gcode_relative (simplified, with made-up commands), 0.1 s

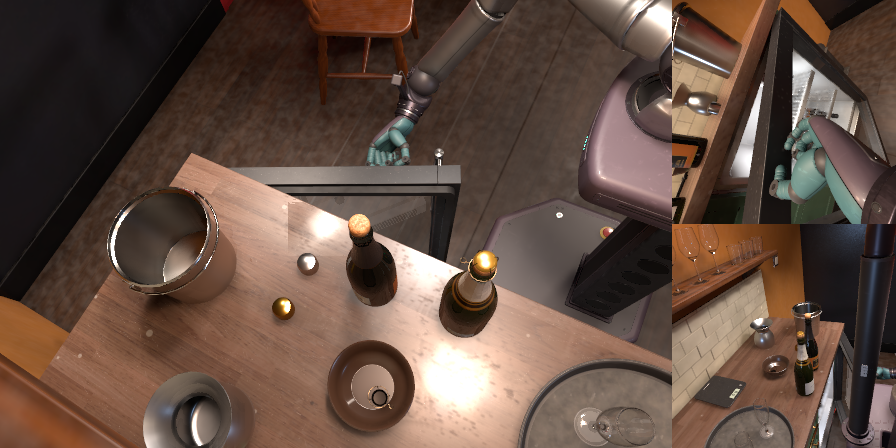R 503 156 828, -55 83 -9, 78 46 -42, 14, tips 17 25 106, 18 65 107, 6 43 74, -10 40 66, -21 39 59. Camera 228 629 1855, 29 -27 -92, -88 -46 -14

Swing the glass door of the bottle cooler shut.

G91 G1 X-6.8 Y16.1 Z0.1 A0.3 B-0.1 C-1.0 S10.0
M100 (thumb) -0.1 1.5 0.0
